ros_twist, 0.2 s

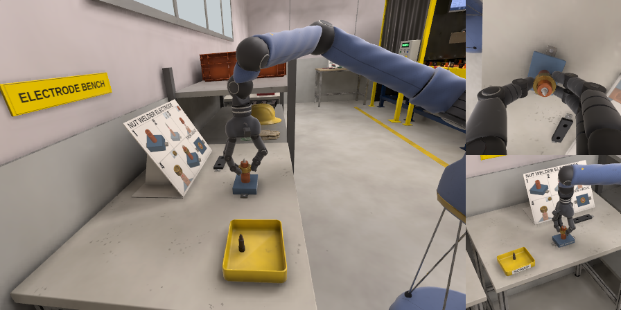R 838 -117 81, 0 1 -100, 99 14 0, 31, tips 0 -27 176, 15 25 178, -15 28 178. Base. Camera 813 608 425, 8 -92 -38, -100 -6 -8

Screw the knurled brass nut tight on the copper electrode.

twist: {linear: {x: 0.002, y: -0.010, z: 0.006}, angular: {x: -0.03, y: -0.02, z: 0.13}}
gripper: {position: 0.019}
thumb: {thumb_x: 0.000, thumb_y: -0.086, thumb_z: 0.025}
index: {index_x: 0.000, index_y: 0.060, index_z: 0.020}
middle: {middle_x: 0.000, middle_y: 0.069, middle_z: 0.020}
cmd_vel: {linear: {x: 0.000, y: 0.000}, angular: {z: 0.00}}
